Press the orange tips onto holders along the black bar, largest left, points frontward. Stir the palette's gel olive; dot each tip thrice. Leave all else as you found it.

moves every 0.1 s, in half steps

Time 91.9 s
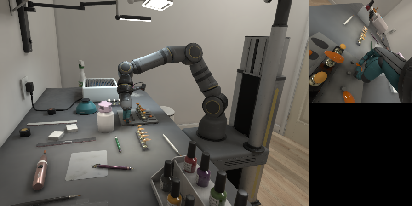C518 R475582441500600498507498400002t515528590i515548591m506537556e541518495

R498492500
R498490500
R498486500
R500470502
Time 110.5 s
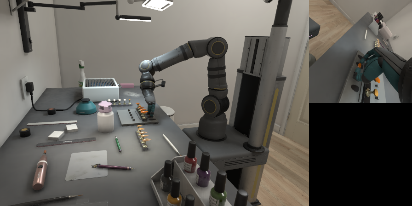C518 R498581458500600497511497401009t514524590i515554591m506537556e565509485

R498482500
R500466500500502500500
R498454502500504500500
R496456502500512500500
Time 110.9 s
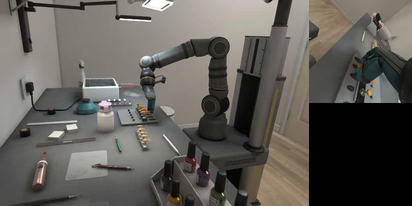C518 R498577458500600497510497401009t514524590i515554591m506537556e567509483

R494468505500516500500
R492482505500520498500
R493490507500522498500
R493494507500524498500
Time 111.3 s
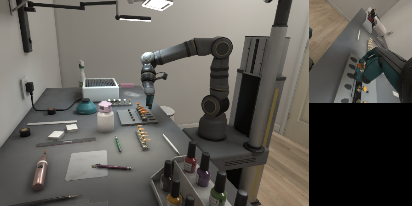C518 R497573458500600497498497400009t514524590i515554591m506537556e570508481

R493494507500524500500
R493494507500522500500
R492496505500522500500
R492496505500522500500
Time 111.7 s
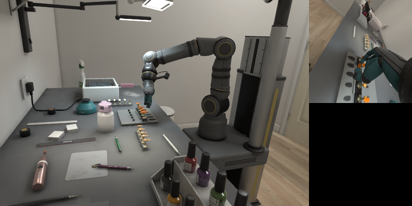C518 R496572459500600497487497401009t514524590i515554591m506537556e572508479

R492498505502522500500
R493498507502522500500
R493498507500522500500
R493498507500524500500
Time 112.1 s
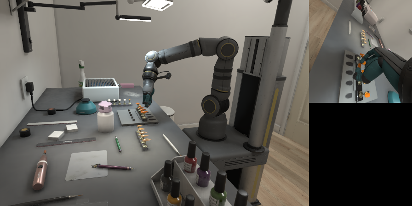C518 R495572460499600498474498403009t514524590i515554591m506537556e574509477

R493498507500524500500
R492498505500524500500
R492498505500522500500
R492498505502522500500
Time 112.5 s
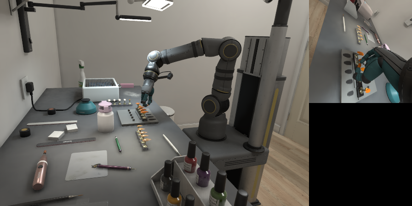C518 R494571461499600498460497408009t514524590i515554591m506537556e577509475

R493498507502522500500
R493498507502522500500
R493498507500522500500e510504481
R492500505500522500500e508504479
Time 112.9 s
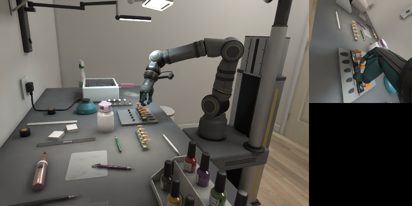C518 R493571462499600498449498414009t514524590i515554591m506537556e579509472

R492500505500522500500e510506479
R493500507500524500500
R493498507500522500500
R491498507500522500500
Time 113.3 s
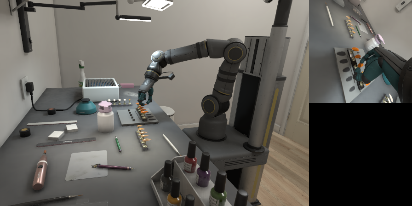C518 R492571463499600499440498420009t514524590i515554591m506537556e580510469

R490498505500522500500
R492498505500524498500
R492498505500524500500
R493498507502522500500
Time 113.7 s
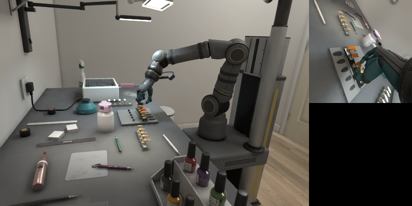C518 R490571464499600499429498430009t514524590i515554591m506537556e582511467

R493498507502522500500
R493498507502522500500
R493498507500522500500
R493500507500522500500
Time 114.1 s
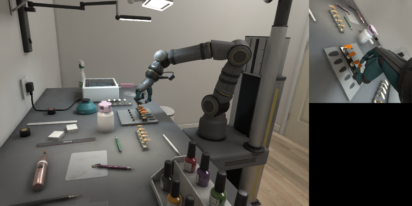C518 R489570464499600500422499438009t514524590i515554591m506537556e583512465

R492500505500522500500
R492500505500524500500
R492498505500524500500
R491498507500524500500e502508478
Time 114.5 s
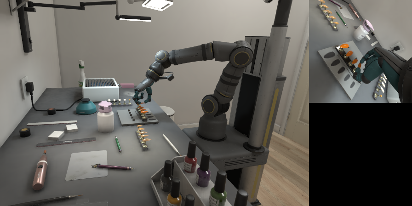C518 R488570465499600500413499450009t514524590i515554591m506537556e585513462

R491498507500522500500e502510476
R493498507500522500500
R493498507502522500500
R492500505502522498500
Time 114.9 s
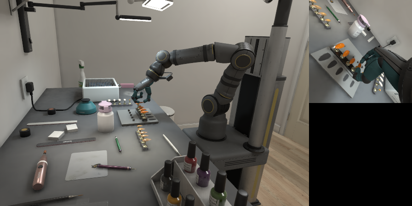C518 R487570466499600500408499460009t514524590i515554591m506537556e585515458

R492502505502522498500
R492508505500518500500
R494510505500514500500
R496510504
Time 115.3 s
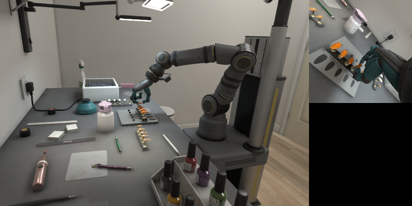C518 R486571467500600500404500471009t514524590i515554591m506537556e585516456

hold
hold
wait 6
R498502500
R498506500
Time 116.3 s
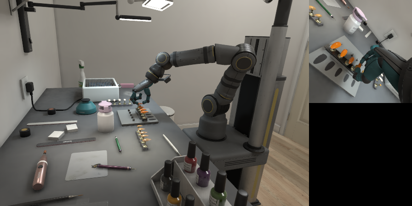C518 R486572467500600501404500472009t514524590i515554591m506537556e585516456

R498508500
R498508502
R500506502
R500506500
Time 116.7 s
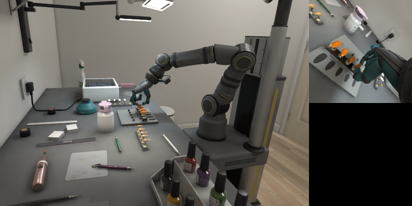C518 R486573467500600501404500472009t514524590i515554591m506537556e585516456

hold
R498502500
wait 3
Rt500502499i500498499
Rt500501500i500499500
Rt500499500i500501500
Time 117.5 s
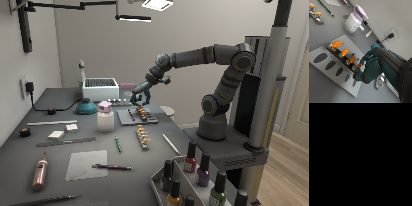C518 R486574467500600501404500472009t514524590i515554591m506537556e585516456

Rt500498500i500502500
Rt500497500i500503500
Rt500497500i500503500m500500501
Rt500497500m500499504
